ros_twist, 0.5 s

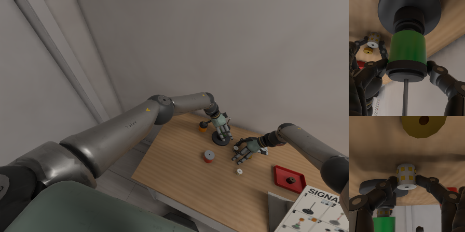R 641 -222 28, 3 57 -82, -100 3 -1, 21, tips 0 -21 144, 23 87 141, 0 18 146, -23 87 141. L 705 -121 116, 15 -55 -82, 96 27 0, 51, tips 0 36 145, 23 -78 145, 0 -33 146, -23 -77 145. Base. Camera 134 23 777, 64 21 -74, 31 -95 0

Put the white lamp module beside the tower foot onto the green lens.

right_twist: {linear: {x: -0.001, y: 0.000, z: 0.000}, angular: {x: 0.00, y: 0.00, z: 0.00}}
right_gripper: {position: 0.006}
right_thumb: {thumb_x: 0.000, thumb_y: 0.000, thumb_z: 0.000}
right_index: {index_x: 0.000, index_y: -0.003, index_z: 0.001}
right_middle: {middle_x: 0.000, middle_y: 0.000, middle_z: 0.000}
right_ring: {ring_x: 0.000, ring_y: -0.006, ring_z: 0.004}
left_twist: {linear: {x: 0.002, y: 0.000, z: -0.047}, angular: {x: 0.00, y: 0.00, z: 0.00}}
left_gripper: {position: 0.036}
left_thumb: {thumb_x: 0.000, thumb_y: 0.000, thumb_z: 0.000}
left_index: {index_x: 0.000, index_y: 0.000, index_z: 0.000}
left_middle: {middle_x: 0.000, middle_y: 0.000, middle_z: 0.000}
left_ring: {ring_x: 0.000, ring_y: 0.000, ring_z: 0.000}
cmd_vel: {linear: {x: 0.000, y: 0.000}, angular: {z: 0.000}}
